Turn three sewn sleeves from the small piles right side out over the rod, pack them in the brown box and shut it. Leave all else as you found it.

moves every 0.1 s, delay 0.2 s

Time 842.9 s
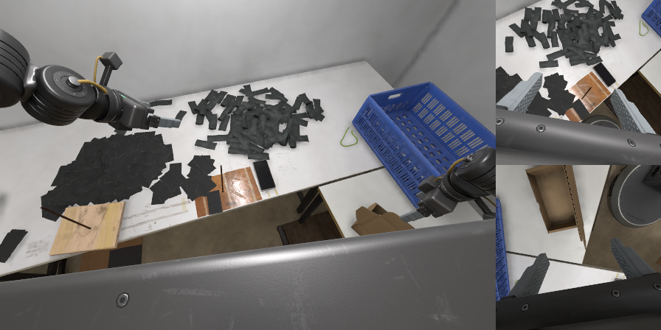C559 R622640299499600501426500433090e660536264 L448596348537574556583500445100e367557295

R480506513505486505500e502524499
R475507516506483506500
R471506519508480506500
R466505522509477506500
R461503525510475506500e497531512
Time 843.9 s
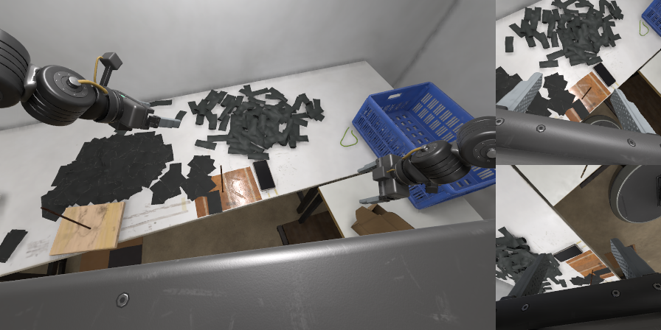C559 R590644319472594519490517402090e658561271 L448596348537574556583500445100e366557295

R443481534521463499500e480516541
R443477532522462497500e477510544
R444473530524461496500e474502545
R446469527525461494500e473495545
R449468524525463492500e473489544
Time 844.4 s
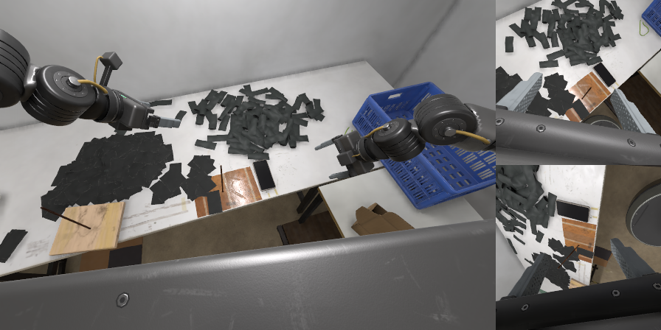C559 R562634337458586528550548428090e648571290 L448596348537574556583500445100e366557295

R452467521526464491500e470482542
R455466518526465490500e470477539
R459467515525467488500e470473537
R465468513524470488500e471469531
R469470512523472488500e474468526
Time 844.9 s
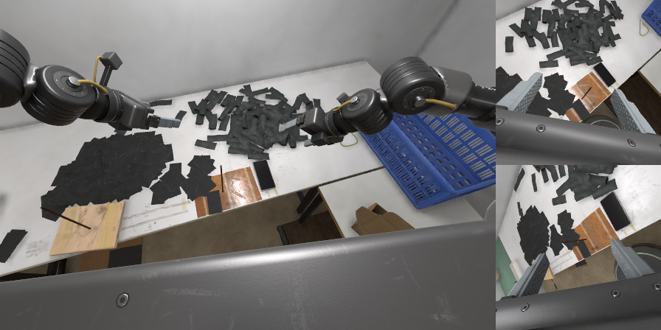C559 R537618348450579535584554499090e634564313 L448596348537574556583500445100e366557294

R473472509522474487500e475469523
R477474507520477487500e474469519
R481478506518481489500e479470513
R485482505515484490500e482476510
R488484504513486491500e485477507
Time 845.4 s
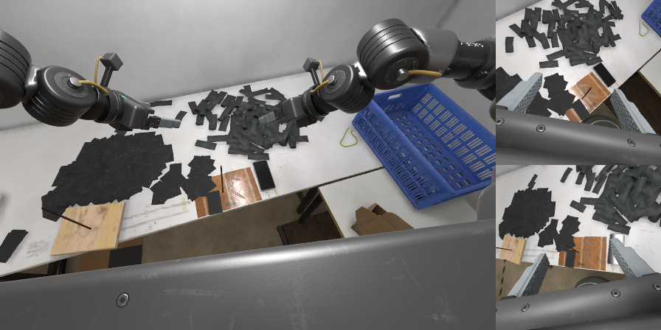C559 R522604354450576541580523555090e619549327 L448596348537574556583500445100e366558294

R492487503510490493500e488482505
R495492502507493495500e492487503
R497495501504496497500
hold
hold
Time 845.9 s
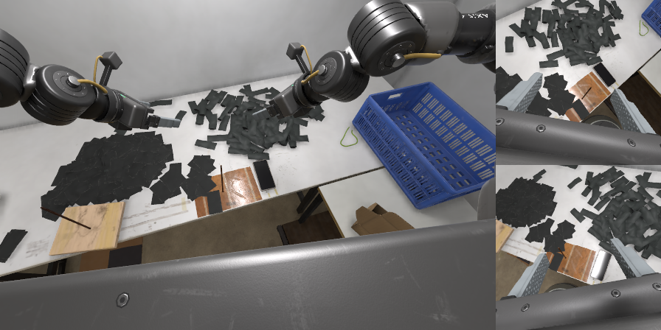C559 R517597356451574546569501572090e612538330 L448596348537574556583500445100e367557295

hold
R500500500 L500501500
R500504500e501504500 L500504500e500504500
R500510500e501510500 L500509500e500510501
R500515500e501516500 L500515500e500516501
R500520500e500520500 L500520500e500520500
R500524500e500524500 L500524500e500523499
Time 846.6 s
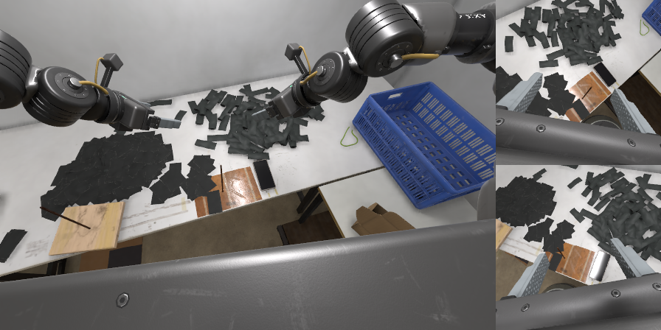C559 R517597356451574546569500573090e612537331 L448596348537574556583500445100e366558295

R500528500e501527500 L500528500e500526499
R500526500e501526500 L500527500e500526499
R500522500e501522500 L500522500e500522500
R500520500e500520500 L500519500e500520500
R500521499e500521500 L500521499e500521500
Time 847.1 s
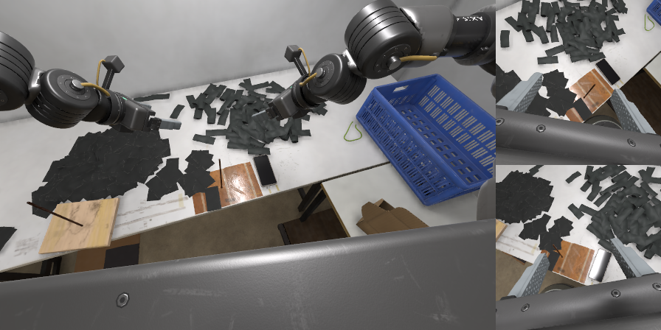C559 R517598356451574546569500573090e612539331 L448598348537575555583500445100e366559294

R500522499e500523500 L500522499e500522500
R500523500e500524500 L500523500e500523500
R500523500e501523500 L500522500e500523500
R500521500e500521500 L500521500e500521500
R500521500e500521500 L500521500e500521500
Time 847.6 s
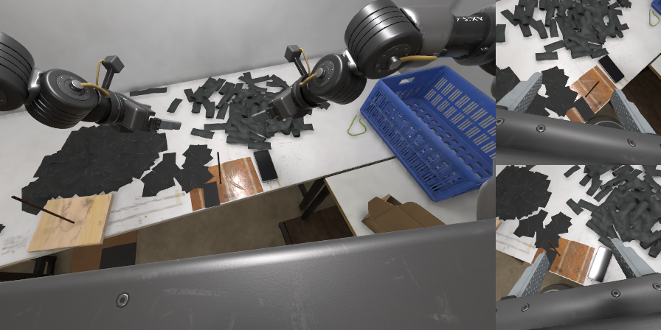C559 R517598356451574546569500573090e612539331 L448597348537574556583500445100e366559294

R500521500e500521500 L500521500e500521500
R500521500e501521500 L500521500e500522500
R500519500e501520500 L500519500e500520500
R500517500e500518500 L500517500e500518501
R500519499e500519500 L501520499e500519501
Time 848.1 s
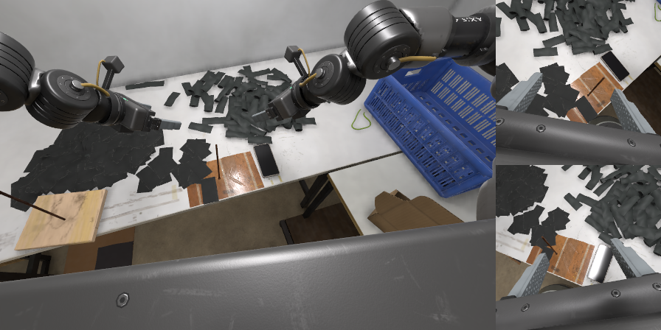C559 R517599356451574546569500573090e612539331 L448598348537574556583500445100e366559294

R500523499e500522500 L501523499e500523500
R500520500e500520500 L500519500e500519500
R500518500e501518500 L500517500e499519501
R500515500e500517499 L500516500e500517501
R500512500e500513499 L500512500e500513501
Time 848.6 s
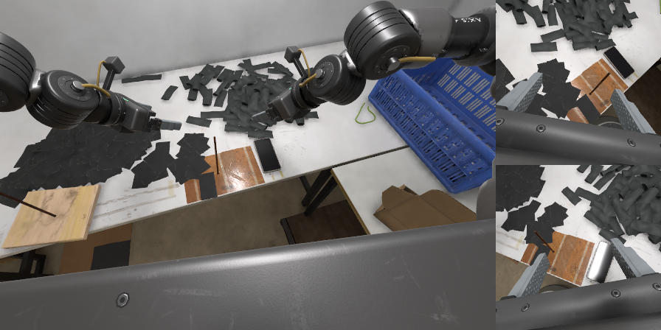C559 R517599356451574546569500573090e612539331 L448598348537574556583500445100e366559294

R500506500 L500506500e501507501
hold
hold
hold
hold
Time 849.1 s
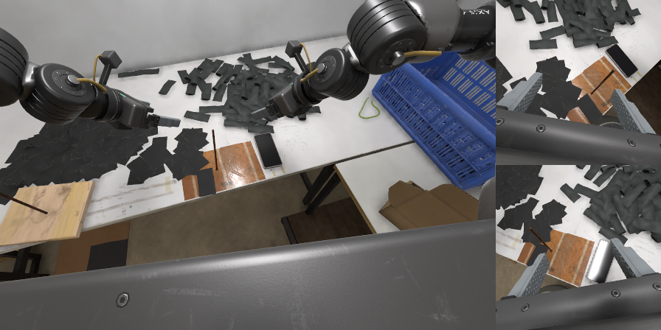C559 R517596356451574546569500573090e611537330 L448595348537574556583500445100e367557295

L492511503499492500460e498496499
L484521506497485499460e499492498
L481526508496481499460e499489501
L480526508496480499460e500488504
L480526508497480499460e503488505
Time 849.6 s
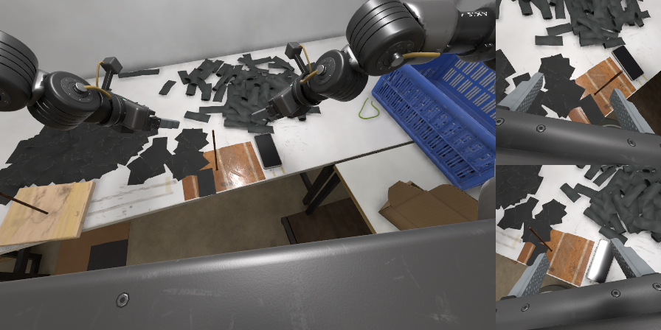C559 R517597356451574546569500573090e611537331 L445600349531575558589499454090e366556294

L481526507497481499460e505494506
L481525507497481499460e507498508
L481526506496481499500e508497510
L480526507496480499500e510500511
L481526507497480500500e513499514
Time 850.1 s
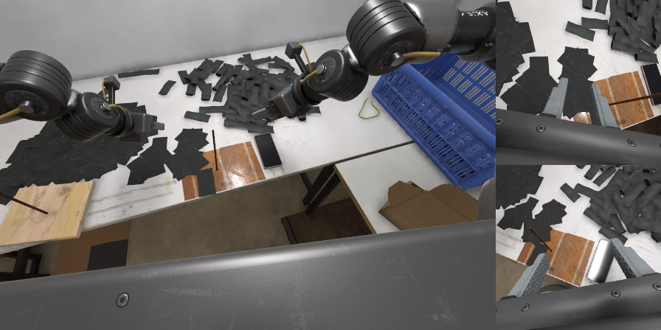C559 R517596356451574546569500573090e611537331 L435613354512579560599494487024e368552297

L481526506497480500500e514498514
L481525506497481499500e513498511
L480526505496481499500e512498512
L480526505496481499500e513501512
L481525506496480499500
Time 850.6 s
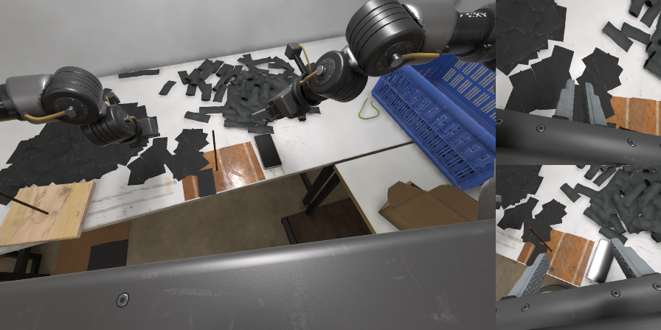C559 R517597356451574546569500573090e611537331 L425627357493582556597493522013e374552303

L481526506496480499500
L482526505496481500500e516506512
L482526504497481500500e515504512
L482525505497480499500e515508510
L483524504497482499500e513511508
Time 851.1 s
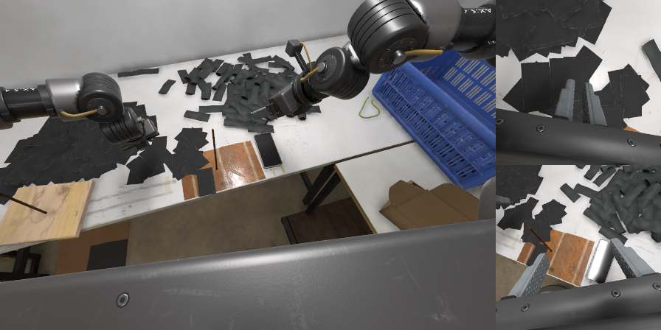C559 R517596356451574546569500573090e611536330 L415640360477586545584494554013e381554308

L489515503498488499500e508507505
Le504503502
hold
L500499499
hold
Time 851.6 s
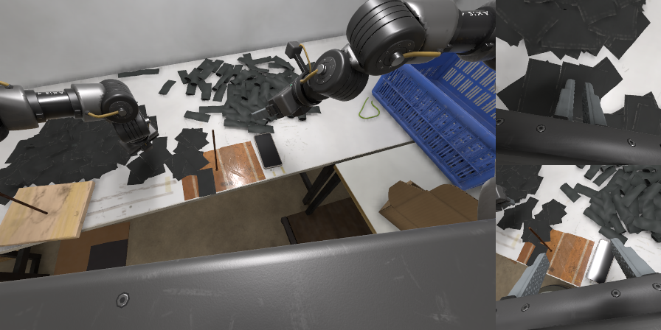C559 R517596356451574546569500573090e611537330 L409650362468588534567496574013e386557311

L496506503500501501500
L490515509
L485523513500502500500
L484525514500503500500
L487522511
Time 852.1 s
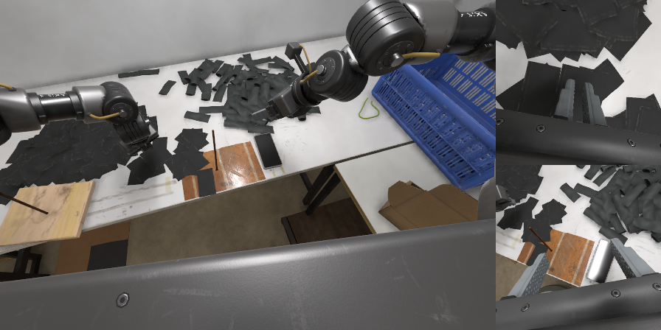C559 R517597356451574546569500573090e611537331 L407652364468588535568496573013e386559311

L493516506
L498511502
L500510500
L500507500
L500504500
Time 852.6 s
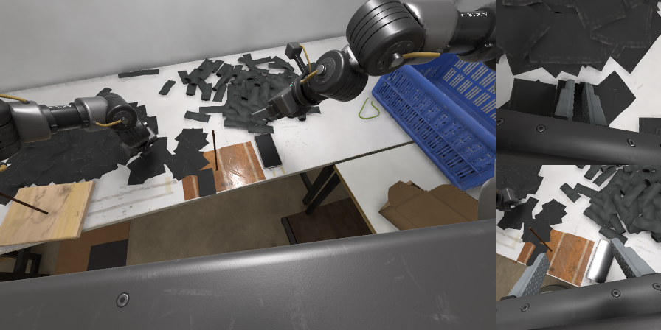C559 R517597356451574546569500573090e611537331 L402662368468588535570497571013e386565310

hold
L501501500500500500493
L500502500500500500493
L500502500500500499493
L500501499500500499495
hold
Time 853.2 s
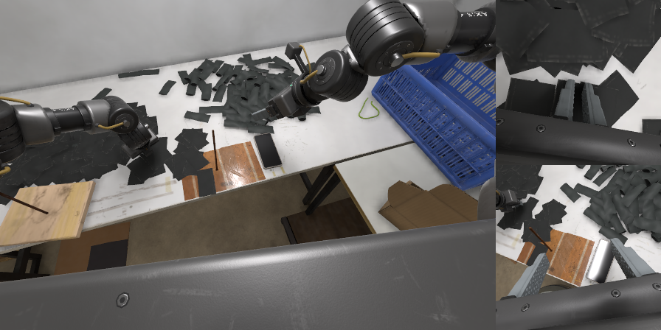C559 R517597356451574546569500573090e611537331 L402664369468588536570496571011e386567310

L500501500499500500495
hold
hold
hold
hold
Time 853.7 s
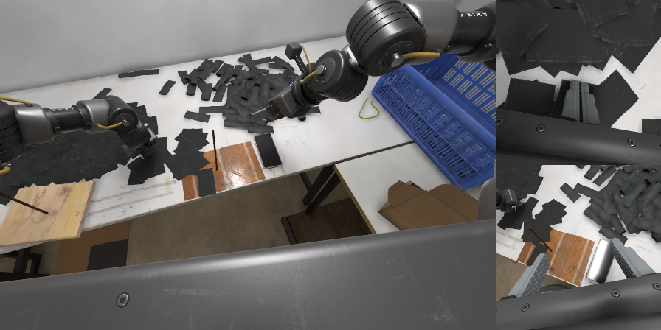C559 R517597356451574546569500573090e611537331 L402664369469588535570496571001e386567310

R493496499493502502460 L500488499
R487493499486504505460 L501475499501501500500
R483491499483506506460 L504469500503504499500
R483491498483506506460 L508471498505507499500
R483490497484506506460 L512474498507512498500
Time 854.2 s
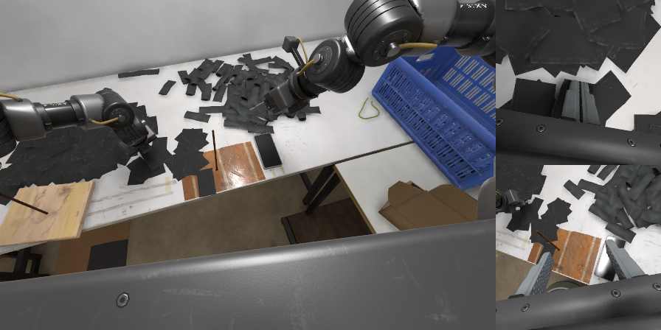C559 R514595356450577539571512569069e610536331 L402658368469588537571495570001e385564310

R483490498484506506464 L516476498509515497500
R483491498483506506500 L517477498510516497500
R483490498483506506500 L518478497511516497500e476492479
R483491498483506506500 L518477496511517496500e475492475
R483490498484506506500 L518477496511517496500
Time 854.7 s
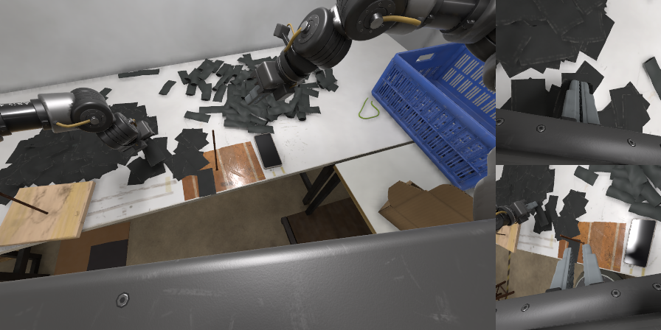C559 R505590355444581521576538553014e605534333 L410645367483582554584483551001e374557303

R483490498484506506500 L518477496511517496500
R483490498483506506500 L519478496510517496500
R483489499483506507500 L519477496510517496500
R483490499484506507500 L518477496511517497500
R483490499484506506500 L518476495512517497500
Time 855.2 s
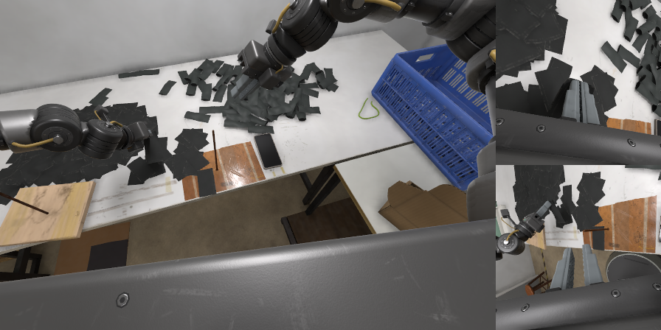C559 R496585354437578503575559530014e600536336 L419633365507571570594471520001e363555290

R484490499484505505500 L519475495512517496500
R489493499490503504500 L519476494511517496500
L519477494511517496500
L519477493511517496500
R501499500 L519476494511517496500
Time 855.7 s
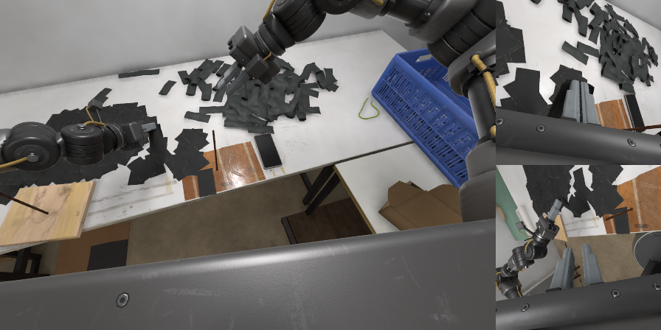C559 R489581353430571491570570509014e596539338 L429621362533556576593465486001e356557278

L518475494511517497500
L519476493510517497500
L518477492510517496500e498497496
L519477492511517496500
L519476492511517497500
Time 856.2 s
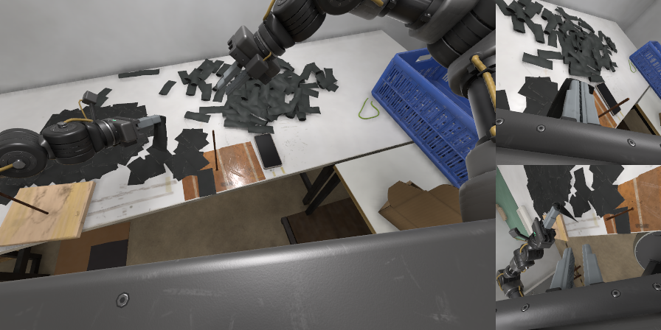C559 R489581354430571491570571509014e596540338 L439609359558539572581466453001e352558272

L518477493511516497500
L518479493510516496500
L519481493510517496500
L520482494511517497500
L522482494511517497500
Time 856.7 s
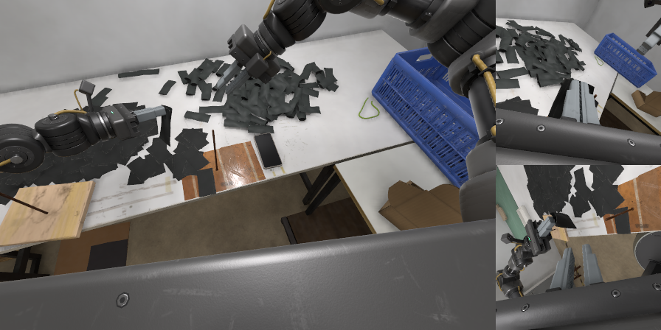C559 R489580354430571491570571509014e596539338 L448597355579522557561473426001e352557272

L525483495510517496500
L528484496510517496500
L530486497511516497500e516500527
L530489499511516497500
L531490500511517496500
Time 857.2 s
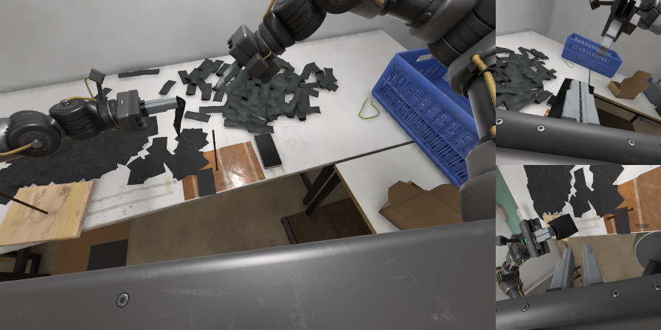C559 R489580354430571491570571509014e596539338 L460588352594508534534486407001e356558280

L528493499509516497500
L518495499506510498500
hold
hold
hold
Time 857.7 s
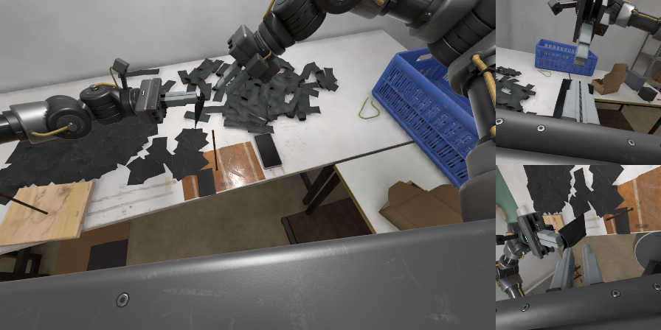C559 R489580353430571491570571509014e595539337 L473584351599500511511500401001e366560293

hold
hold
hold
R501500500
hold
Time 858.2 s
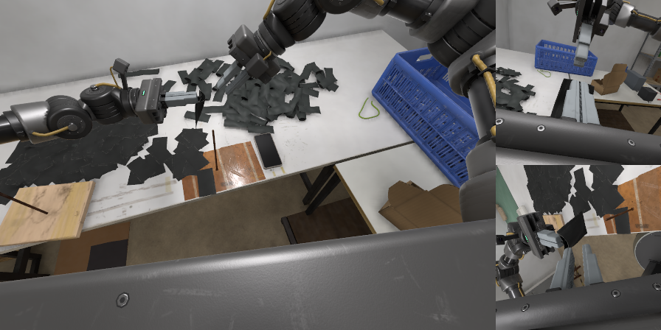C559 R489580354430571491570571509014e595539337 L473584352599500511511500401001e366560293

hold
hold
hold
R498501500
R490503498
R480506496
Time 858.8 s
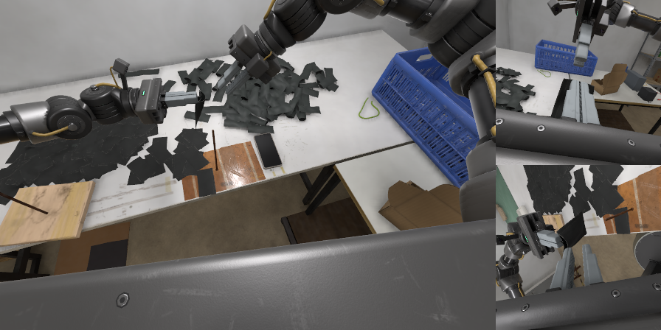C559 R489580354430571491570571509014e596539337 L473584352599500511511500401001e366560294

R475508495
R476509495500501500500
R484509496e488502503
R492509498
R497507499
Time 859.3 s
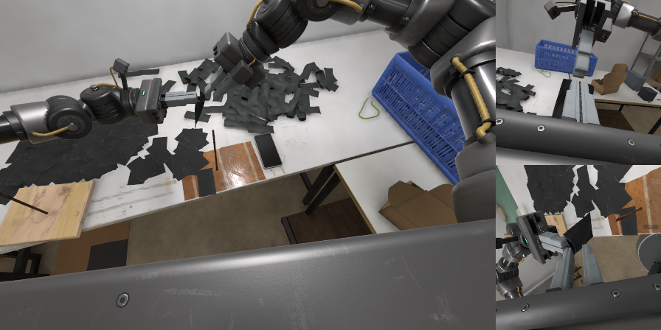C559 R480584352430571492570571509014e588541340 L473584352599500511511500401001e366560294

R499507500
R499507500
R499507500
R498506499
R498504499
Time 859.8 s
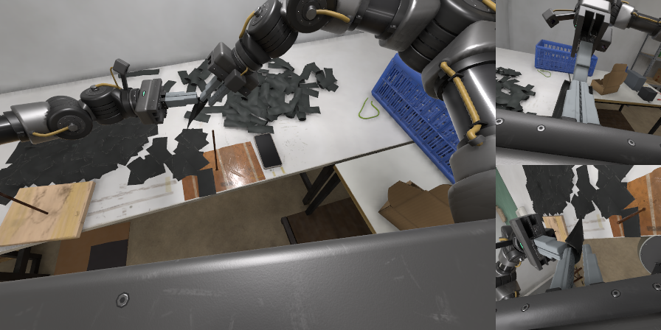C559 R477588352430571492570571508014e586543340 L473584352599500511511500401001e366560294

hold
R499502500
R499501500500500500486
hold
hold
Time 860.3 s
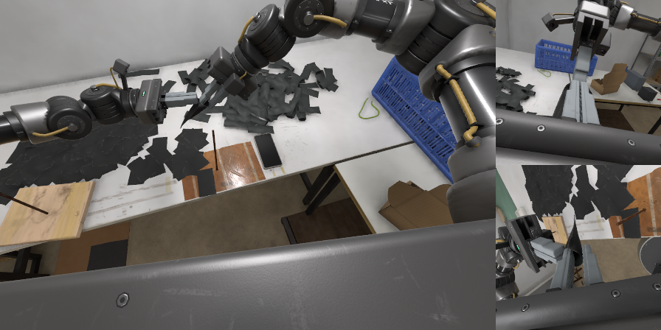C559 R477590351430571492570571508014e586544340 L473585352599500511511500401001e366560294

hold
R500500500499500501500
R502500500499500507500 L500501500
R503500501498500514500 L501502500
R505500502498500518500 L502503501
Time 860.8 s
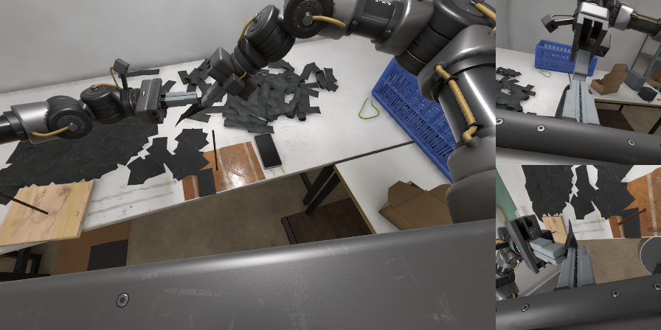C559 R477590351429570492570571508001e585545340 L473584352599500511511500401001e366560294

R505499502498500519500 L502503501
R505499501498500518500 L501503500
R504499501498500518500
R504499501497500519500 L500503500
R505499501498500518500
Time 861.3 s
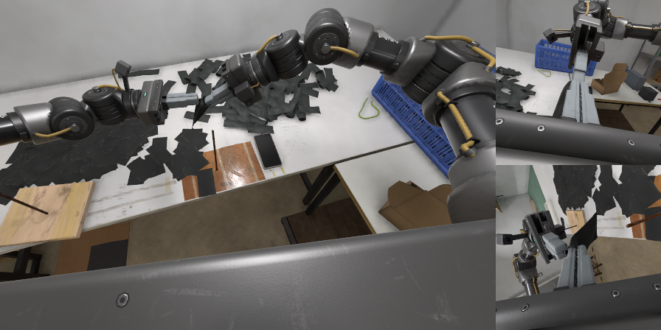C559 R478590352413548490548588505001e597561336 L473586352599500511511500401001e366561294

R505499501499500512500 L501502500
R502500501
hold
hold
hold
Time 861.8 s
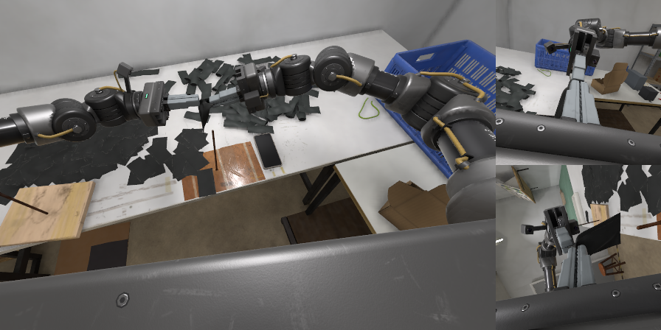C559 R480589353404526489526597503001e604574331 L473587352599500511511500401001e367561294

hold
R502512500 L501512500501500500500
R503524500501500500500 L502524500502500500500
R503531501501500501500 L503531501
R504529501502500501500 L503529501501500500500
